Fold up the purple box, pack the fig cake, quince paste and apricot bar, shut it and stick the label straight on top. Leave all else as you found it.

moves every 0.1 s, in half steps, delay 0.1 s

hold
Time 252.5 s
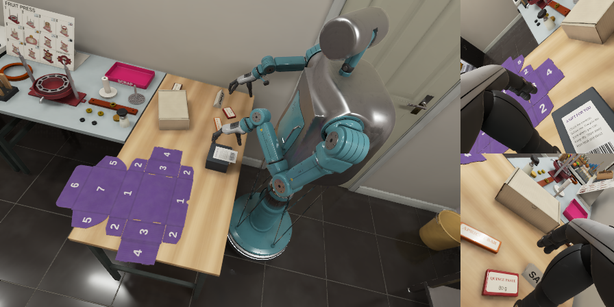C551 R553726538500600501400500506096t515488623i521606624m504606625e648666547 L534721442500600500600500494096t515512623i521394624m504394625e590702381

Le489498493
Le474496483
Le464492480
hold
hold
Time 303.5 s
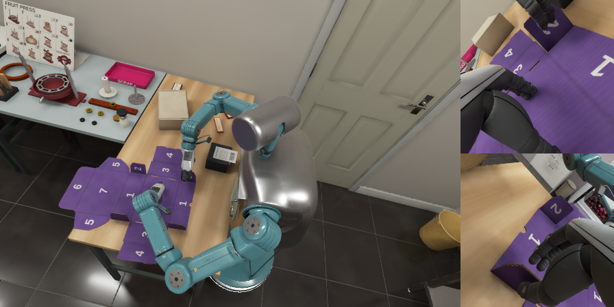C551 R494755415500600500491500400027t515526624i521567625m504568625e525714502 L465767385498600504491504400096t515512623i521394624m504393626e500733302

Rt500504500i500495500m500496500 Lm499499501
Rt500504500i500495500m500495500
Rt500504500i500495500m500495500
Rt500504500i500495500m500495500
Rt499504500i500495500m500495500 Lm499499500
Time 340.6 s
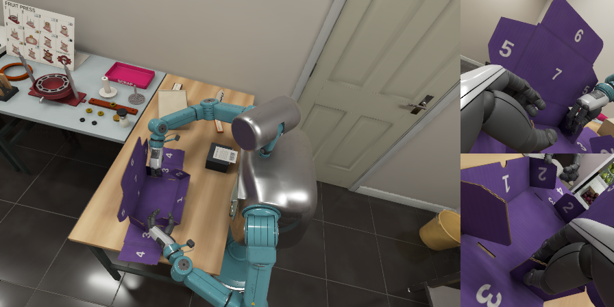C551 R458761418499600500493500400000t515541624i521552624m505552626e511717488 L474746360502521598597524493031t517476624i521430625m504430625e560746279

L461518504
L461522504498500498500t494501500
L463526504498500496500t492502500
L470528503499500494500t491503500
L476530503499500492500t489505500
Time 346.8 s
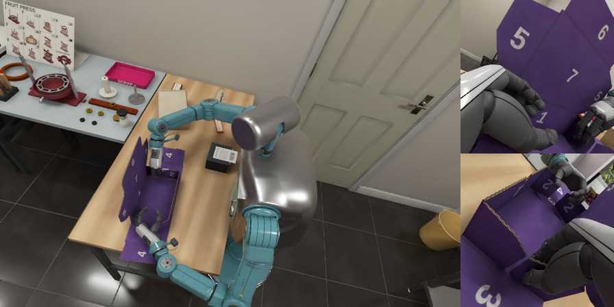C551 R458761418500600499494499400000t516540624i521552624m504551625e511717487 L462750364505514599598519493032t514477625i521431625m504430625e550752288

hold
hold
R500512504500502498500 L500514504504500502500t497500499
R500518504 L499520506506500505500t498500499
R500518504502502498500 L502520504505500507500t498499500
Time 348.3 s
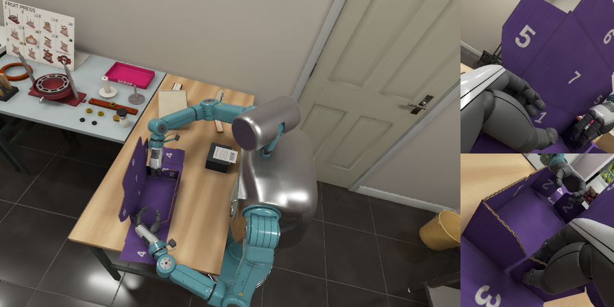C551 R458761418500600500493500400000t516540624i521552624m504551625e511717487 L462751364506508600599514493030t516476624i521431625m505430625e549752289

hold
L500524504506500497500
Lt492501500
Lt493501500
hold
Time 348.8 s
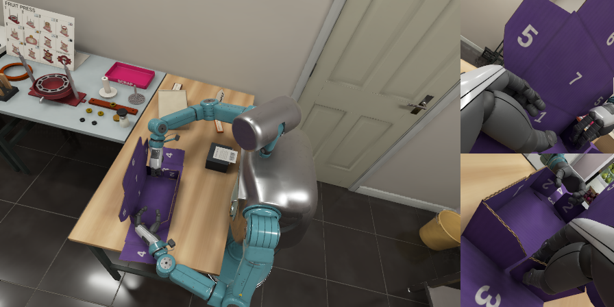C551 R459761418500600500493500400000t516540624i521552624m504551625e511717487 L462750364506507600599512493032t514478624i521431625m505430625e549752288

Rt507533483i499481490m501484490 Lm498500500
R498516504t503516494i499491496m501491495
R498514504t500499500i501500500m499500500 Lt494500499m497500500
R498510504i501501500m499501500 Lt495500499
R498504502t500499500i500501500m500501500
R498490500500502500500t500499500i500502500m500502500 Lt495500499
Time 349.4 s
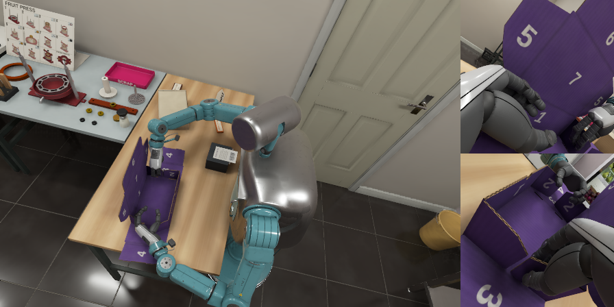C551 R459762418500600500493500400001t515538625i521554625m504554625e511717487 L462750364506507600599513493031t514477624i521431625m505430625e549752289

R500476498t500497500i500504500m500503500 Lt495500499
R500464498t500490499i500510500m500512499 Lt496501500m497500501
R500456500t500486500i500515501m500515500
R502454504498502498500t500483500i500518501m500516500
R503460508496506498500t500483500i500519500m500517500
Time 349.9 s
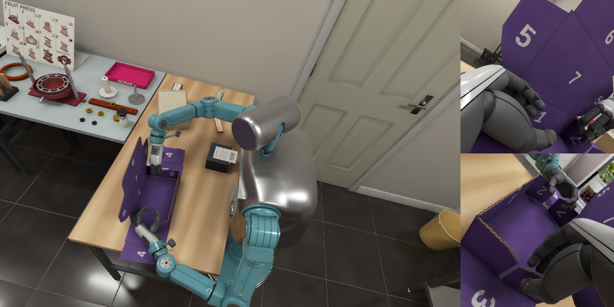C551 R459753418500600500492500400025t515527624i521566625m504567625e510714488 L462750364506507600599513493031t515477624i521431625m504430626e549752289

R504474519492516495500t500487500i500512500m500513500 Lt496501499m498501499
R507488531487524493500 Lt497500499
R508500541483528490500t500497500i500502500
R509506545483530488500 Lt497501500
R509506545483532488500
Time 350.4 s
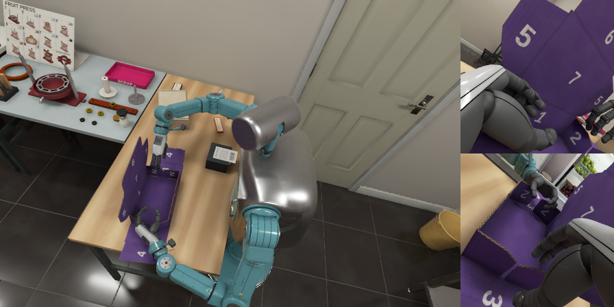C551 R462748425505599489474491404055t515512624i521581626m504582625e517713496 L461750364506507600599513493030t516475624i521431625m504431625e549752289

R509506545481532490500
R510506543481532490500 Lt497502500
R509506545483532490500e558488538
R509506545483532490500
R511506545481532490500
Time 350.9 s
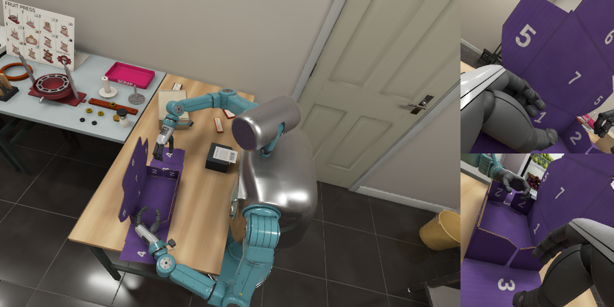C551 R465749437507596471446480418055t515512624i521582625m504582625e531713506 L462750364506507600599514493031t516476624i521431625m504431625e549752289

R512508543481532490500
R510506543483532490500
R509506545483532488500
R511508545481532488500 Lm498499500
R512508543481532490500
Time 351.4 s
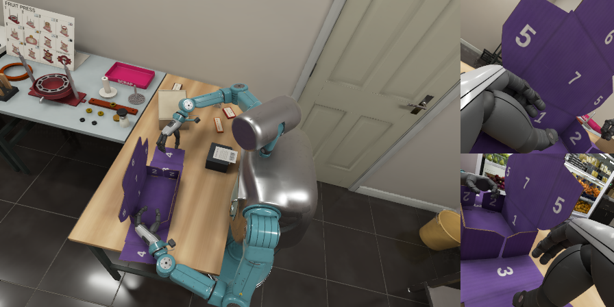C551 R469749448505589454423474442055t515512624i521582625m504582625e546708514 L462750364506507600599514493031t516476624i521431625m504430625e549752289

R512506543481532490500
R512506543483532490500
R512508541483530488500
R510512535484530484500
R505516529486530482500
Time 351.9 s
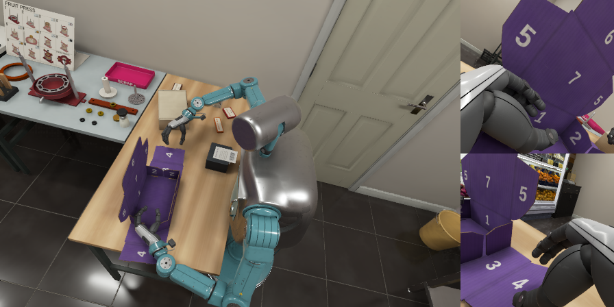C551 R472750458497580440408475471055t515512624i521582625m504582625e558700518 L462750364506507600599514493031t516476624i521431625m504430625e549752289

R504520523488528479500 Lm498500500
R504522521488526477500
R504522519488526477500
R505526515488526479500
R501536506490520483500
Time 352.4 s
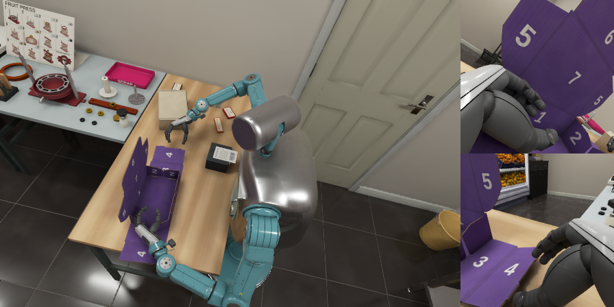C551 R474755464496573432400492497055t515512624i521582625m504582625e562695519 L462750364506507600599514493031t516476624i521431625m504430625e549752289

R500550498493514487500
R497550494495508491500
R497538494496504496500
R499524494500502498500
hold
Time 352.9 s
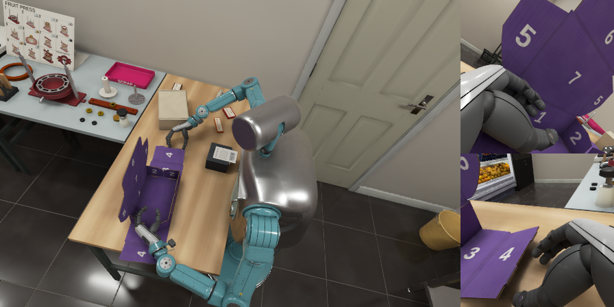C551 R474765463495569428400500507055t515512624i521582625m504582625e561700518 L461750364506507600599514493031t516476624i521431625m504430625e549752289

hold
hold
R495502489
R492502477
R492504461
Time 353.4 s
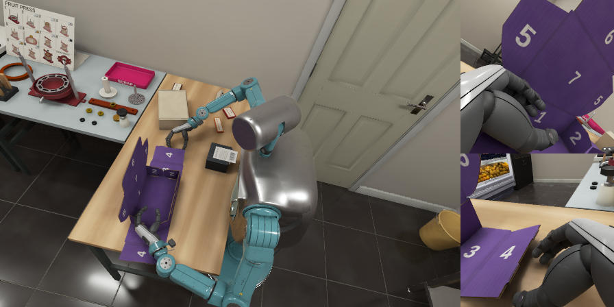C551 R474766462495570429400500508055t515512624i521582625m504582625e560701518 L462750364506507600599513493031t516476624i521431625m504430625e549752289

R491502449
R492502443 Lm498501500
R492500441
R492494447500498500500
R491490455500496502500
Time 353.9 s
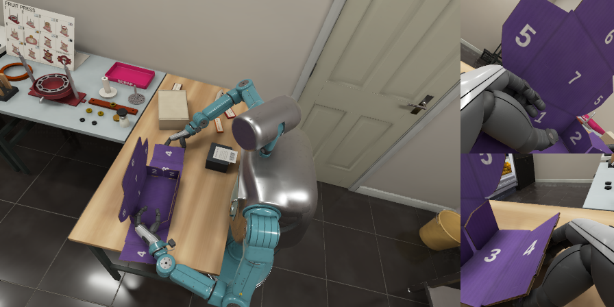C551 R473766448495570428400500507055t515512624i521582625m504582625e555703517 L461750364506507600599514493031t516477624i521431625m504431625e549752289

R489484467501490510500 Lt496501500
R491480475500484516500
R492480481502480520500i501500500 Lm498500500
R491486489502480518500
R489490493502482518500
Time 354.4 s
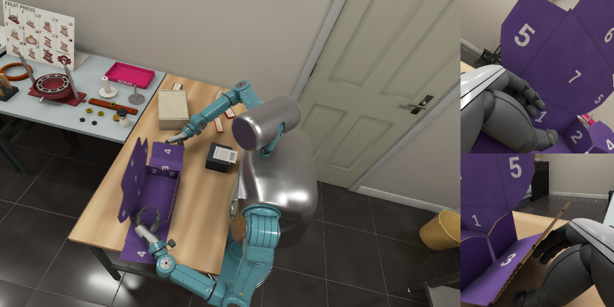C551 R471761441495570429401488495055t515512624i520581625m504582625e552705516 L461750364506507600599513493032t516478625i521431625m504430625e549752289

R487490493504478521500 Lm498500499
R487488493505474525500
R486486495505472529500i501502500 Lt496499499
R486488495505472529500
R485490494505472529500
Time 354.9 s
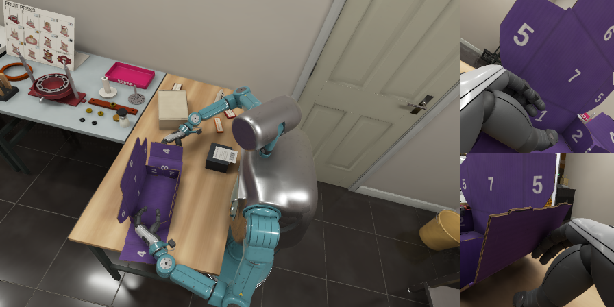C551 R468758440495571430409469474054t515512624i521580625m504582625e552713513 L462750364506507600599513493032t516477624i521431625m504430625e549752289

R483490492507470527500i501503500
R483490490507470527500 Lt496500500
R481488490507470527500i501503500 Lm498501500
R483490488507472527500i501503500 Lm498501501
R483490488507472525500 L502524504m498502501
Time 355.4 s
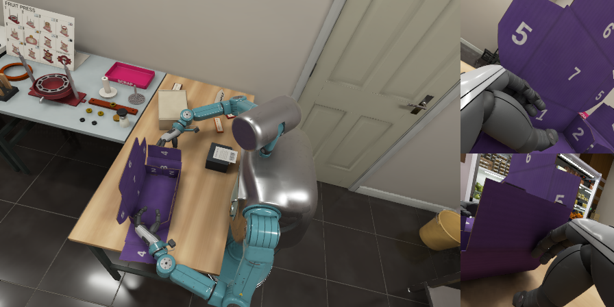C551 R465754438496574433429450449055t515512624i522581625m504582625e548722508 L461750364505507600599513494032t517477624i521431625m504429625e549752289

R483490486507470525500i500503500
R482490484507470525500e456510479
R482492482507470525500
R484492480508470523500 Lt496500500
R484492476508470523500
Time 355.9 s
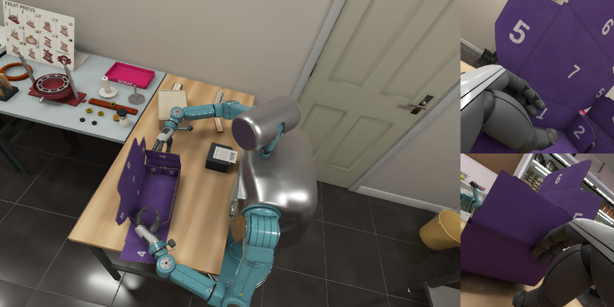C551 R461751434496577437459441431055t515512624i522582625m504582625e539726502 L461751364506507600599513493031t517476624i521431625m504430626e549752289

R483494472508470523500
R485496470506472523500i500502500
R487500470506476519500
R489508475507482513500
R492516479507488507500i500501501 Lm499502499
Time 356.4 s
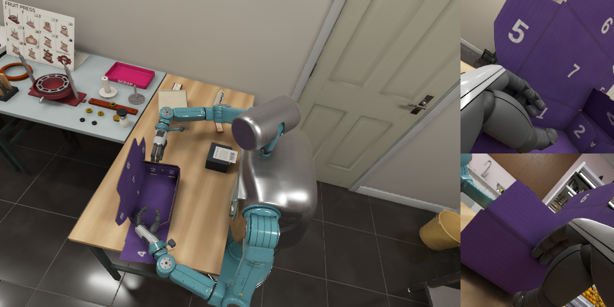C551 R457750427495580440489440420055t515512624i521582625m504582625e527728494 L461751364506507600599513494031t516476625i521431625m504430626e549752289

R496526483508494503500
R497530486i499503501
R497526492504500498500i499504500 Lt500501500
R499520494m501503501 Lt501500500m498500500
Lt502500500
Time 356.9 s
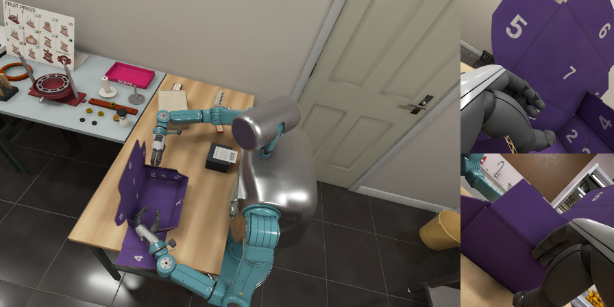C551 R457755425496582444494443418055t515512624i521582626m504581625e524729491 L462751365506507600599515493030t513476624i521431625m504431625e549753290

hold
R498506498m500502500 Lm498500500
Ri501500499
hold
Ri501499500
Rt500501500i500499500m500501500
R498502502t500507500i500493500m500494500
R499498510t500512500i500488500m500489500
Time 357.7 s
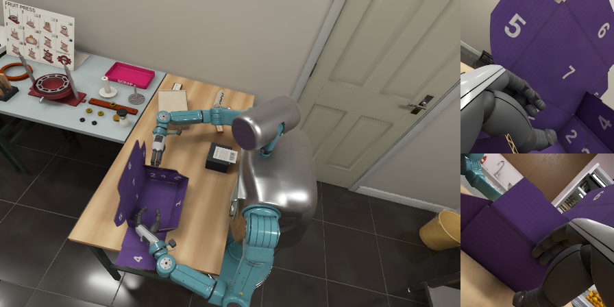C551 R457756425496582444494443418055t515512624i521583625m504582625e524729491 L462751365506507600599515493031t515476624i521431625m504430625e549753290

R500490522504502498500t500511500i500488500m500488500 Lm498501500
R501482532506502499500t500505499i500497500m500499500
R502478540506502499500t501517496i499489498m500495499e509474527
R501476544508502499500t503530490i499481495m500491497
R503474547510502499500t504535486i499476492m500487496 L500520500
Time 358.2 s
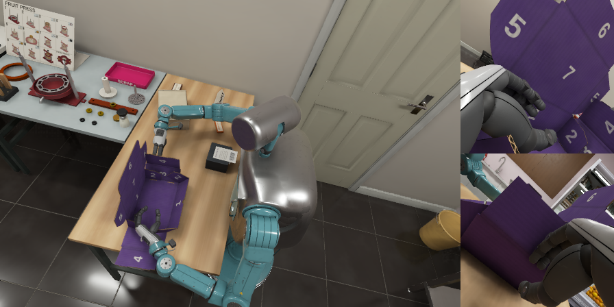C551 R458751433496585447492447416022t516531622i521567624m505570624e525725495 L462751365506507600599515493031t515476624i521431625m504430625e550753290

R503472547514500499500t499488503i500506502m500501501
R504462541518500498500t498478507
R503446530524500497500
R502438516530500497500 Lm498502500
R500436500535498496500
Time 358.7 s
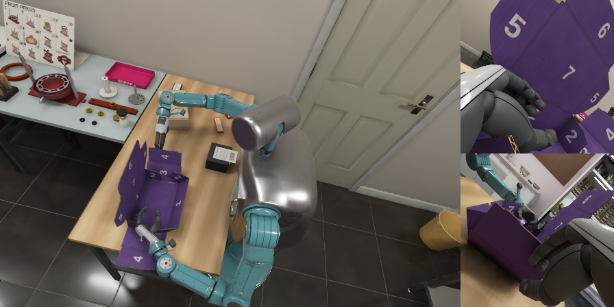C551 R459741443497593462491462408026t515527624i521568625m504568625e526717501 L462751365506507600599515493031t515476624i521431625m504430625e550753290

R497446476537500496500
R495458453534500498500
R493474431530500497500
R491488413524500497500e440478456
R490506404518500498500e445488450
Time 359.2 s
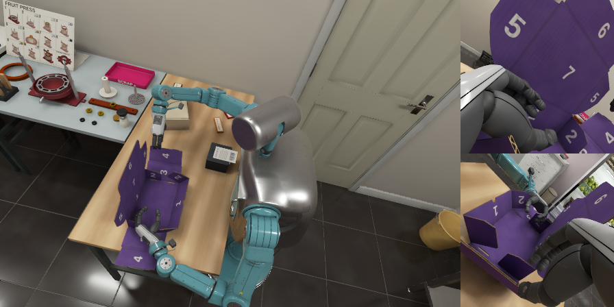C551 R459729434500600491491491401028t515525624i521568625m504568625e516706498 L462751365506507600599515493031t515476624i521431625m504430625e549753290

R491524411512500499500
R492548427506500499500
R494570447504500500500 Lm499501500
R495568467
R498550484
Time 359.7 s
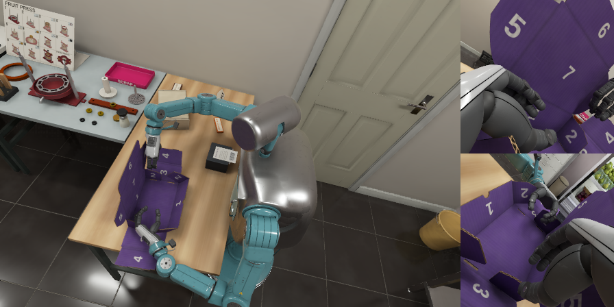C551 R457740415500600501491501400028t515525624i521568625m504568625e506708486 L462751365506507600599515493031t515476624i521431625m504430625e549753290

R499528494
R498512498
Lm498501499
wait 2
R498508500 Lm498500500
R498518500
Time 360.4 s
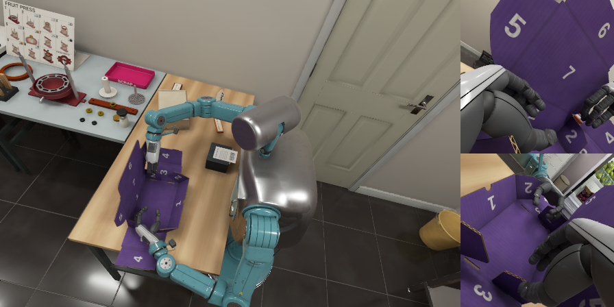C551 R457745414500600500491500400028t515525624i521568625m504568625e506711485 L462751365506507600599515493030t515476624i521431625m504431625e549753290

R498530498
R498540498
R498544498
R498544498
R500536498498500500500
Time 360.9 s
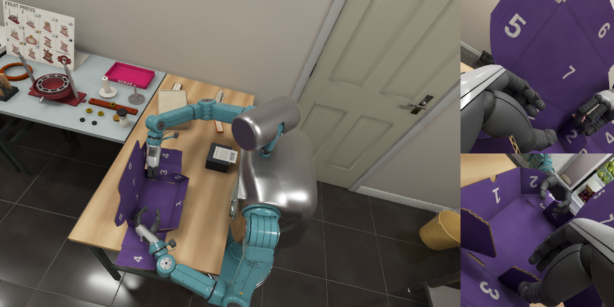C551 R457753413500600500491500400028t515525624i521568625m504568625e508715484 L462751365506507600599515493031t515476624i521431625m504430625e550753290

R500524498
R498512500
Lm498501501
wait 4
Lm498502499
R498500498
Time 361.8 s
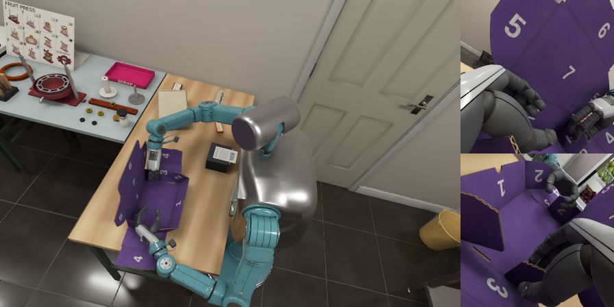C551 R457758413500600499491499400028t515525624i521568625m504568625e509718484 L462751365506507600599515493031t515476624i521431625m504430625e549753290

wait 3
Rt500505500i500495500m500496500
hold
Ri500495500m500496500
Rt500504500i500495500m500496500
Ri500495500m500496500
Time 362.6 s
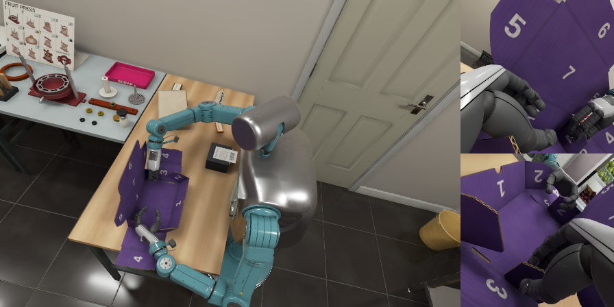C551 R457758413500600499491499400019t515530624i521563625m505564625e509717484 L462751365506507600599515493031t515476624i521431625m504430625e549753290

Rt500503500i500495500m500496500
Rt500504500i500495500m500496500
Ri500495500m500496500
Rt500504500i500494500m500496500
Rt500504500i500494499m500496500
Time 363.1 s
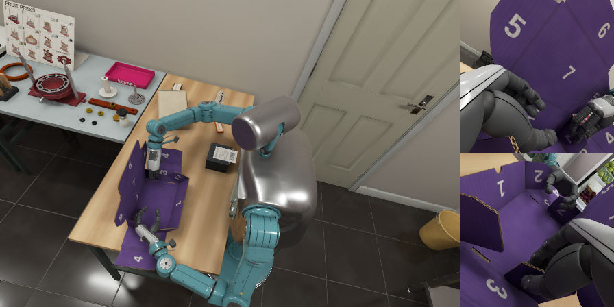C551 R457758413500600499491499400006t515535624i521555626m505558625e509717484 L462751365506507600599515493031t515476624i521431625m504430625e549753290

Rt500504500m500496500 Lm498500499
Rt500499500i500499500m500496500
Rt500501500m499500500
Rt501515495i499490496m500497498 Lm498501500
Rt503529487i499481491m500493496
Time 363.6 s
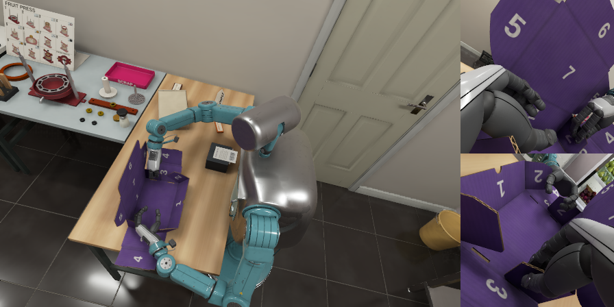C551 R458758413500600499491499400001t515536625i521552626m504553625e509717484 L462751365506507600599515493031t515476624i521431625m504430625e549753290

Rt505538480i498475486m501489494 Lm498501501
R498504500t505536480i499475486
R498506500t505536480
R498510500i498474486
R498512500
R498514500 Lm498502499
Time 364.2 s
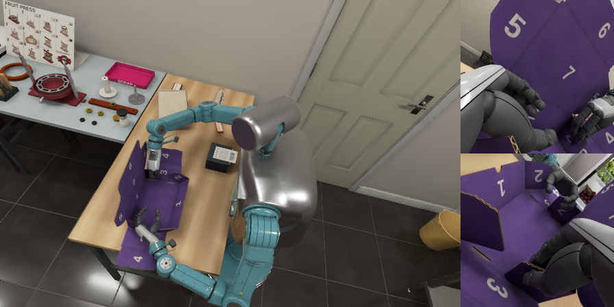C551 R457758413500600499491499400000t516540624i521551625m505552624e509718484 L462751365506507600599515493031t515476624i521431625m504429626e549753290

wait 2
L498512500507500493500t500506500i500494500m498495500
L498504500505500492500t500511500i500488500m498488500
L496488496503500494500t500516500i500484500m498482500
L495474491500500496500t500518500i500483500m498478499
R500514500 L494466481493500493500m499481498
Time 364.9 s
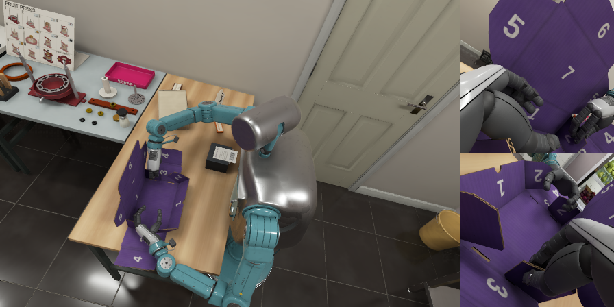C551 R457758413500600499491499400000t516540624i521551625m505551624e509718484 L462750364506507600599514493052t515486625i521420625m502419625e549752289

L496468465483500488500m502494500
L494476441475500487500i500498500m503502501
L492490421469500491500e486414408
L493512417466500496500
L492534425468500501500m500501500
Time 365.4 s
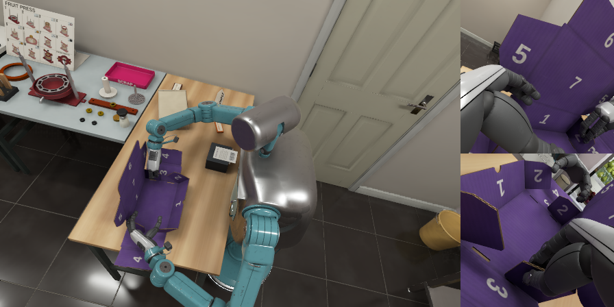C551 R457758413500600499491499400000t516540624i521551625m505551624e509718484 L460744352507524597600505492077t515499624i521408625m504406625e545737270

L494554457474500501500
L497560492482500500500
L500544520
L502524534
L504508541
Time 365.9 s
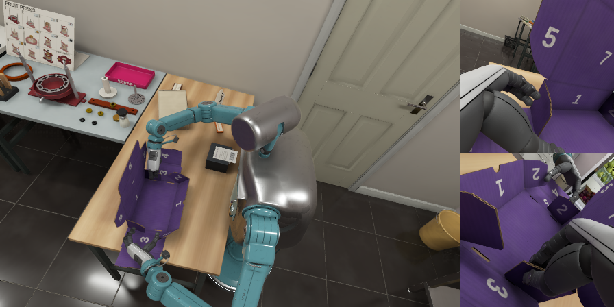C551 R457758413500600499491499400000t516540624i521551625m505552624e509718484 L460756344507542590600504491076t515499624i521408625m504407625e545733266

L504502541
L502500534
L503502528500500500500
Rt504536480i497473484m499494497 Li502501501
R502514500502498498500 L503502510500502500500
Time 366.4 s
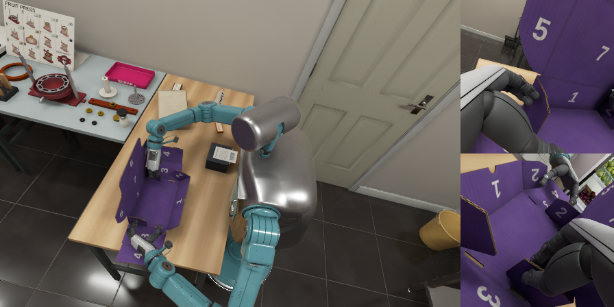C551 R457758413500600499491499400000t518539624i521551626m505549623e509718484 L460757352505543590600504492077t515499624i520407625m504407625e542734267

hold
Rt502536480m501497499
Li502502500
L500498502t500495500i501504500m500505500
L497494494
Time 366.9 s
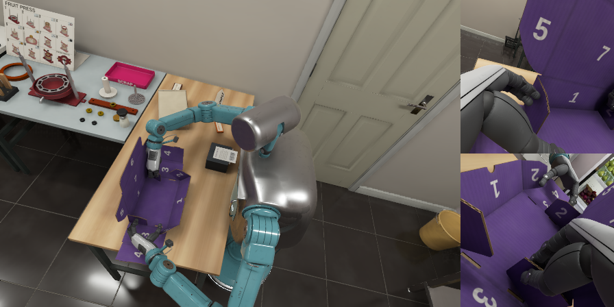C551 R457758413500600500491499400000t519539624i521552626m505548623e509718484 L460757352505543590600504492077t515499624i521407626m504407625e542734268

L492484477i500504500m500505500
L488476459t500496500i500504500m500505500
L492472443t500496500i500504500
Rt500536480 L505474432500500504500t500495500m500502500
L527486436497500512500t501479498i500513499m500507499
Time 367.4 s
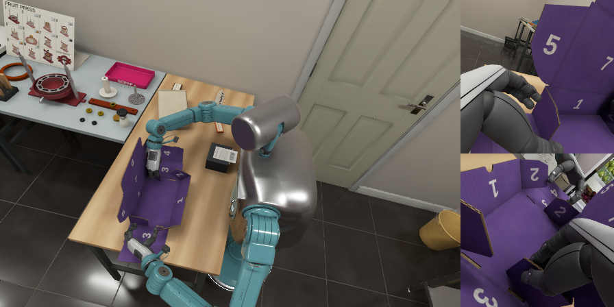C551 R457758413500600499491499400000t519539624i521552626m505548623e509718484 L459752345506543590600504492063t515492624i521413626m504415625e543731264

L557506456496500520500t500498500i500501500m500501500
L581524474493500527500t500505500m500499500
L594534486492498533500i500495500
L591536494492498533500t500505500
L580536506493498531500
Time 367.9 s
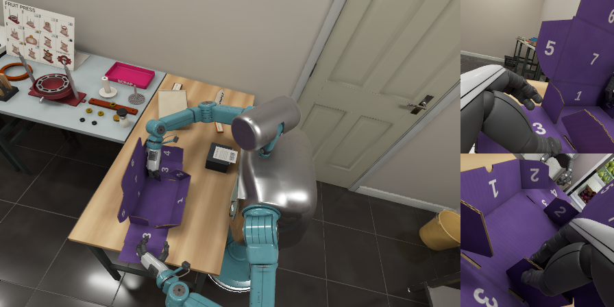C551 R457758413500600499491499400000t518539624i521552626m505548623e509718484 L474754334496547588597524492058t515489624i521416625m504416625e567732266

L560532522493498527500
L538526538495498524500
L517516544496500518500e524522543
L500502540497500512500e500512516
L488490537
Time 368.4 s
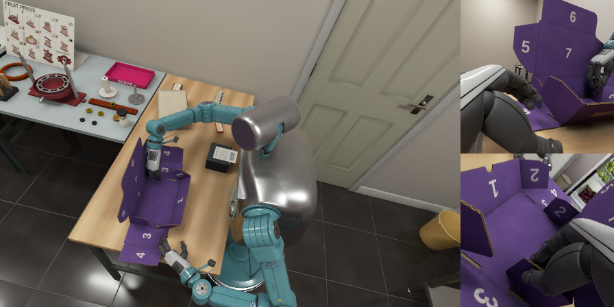C551 R457758413500600499491499400000t518539624i521552626m505548623e509718484 L488761340482549585589545492059t515490624i521416625m504416625e586741283

Rt499536480i497472484m500498499 L484484539500500502500
L486484541
L489488543
L494492540
L497496530
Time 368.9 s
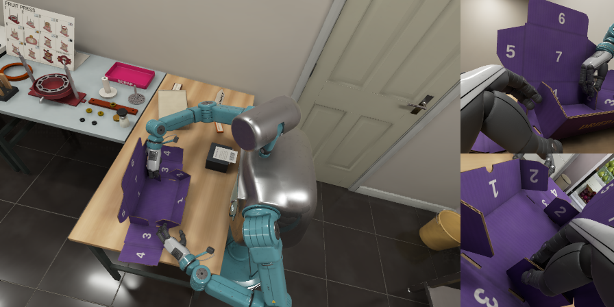C551 R457758413500600499491499400000t518539624i521552626m505549623e509718484 L485758350481549585588548492059t515490624i521416625m504416625e581742281

L500500518
hold
hold
hold
hold
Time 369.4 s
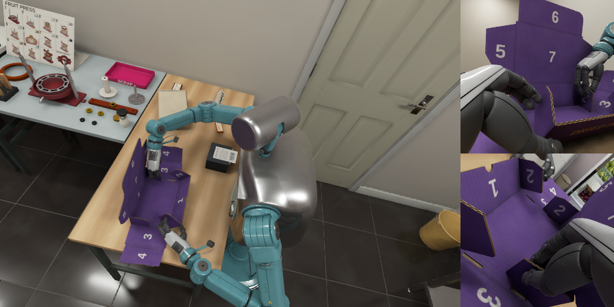C551 R457758413500600499491499400000t517539624i521552626m505550624e509718484 L485758355481549585588548492059t515490624i521416625m504416625e579743281

L505502509
Rt499535480i497471483 L512506517500496500500
L519510526500494500500
L525512533500494500500
L529516533500496500500
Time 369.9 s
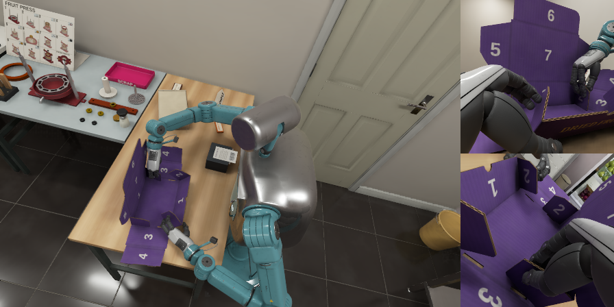C551 R457758413500600499491499400000t516540624i521551625m505550624e509718484 L488759359478549584588548494060t515490624i521416625m504416625e581743282

L527518531
Rt500535481m500494497 L522518522e515500512
L517516514e510498505
L509510507e508498503
hold
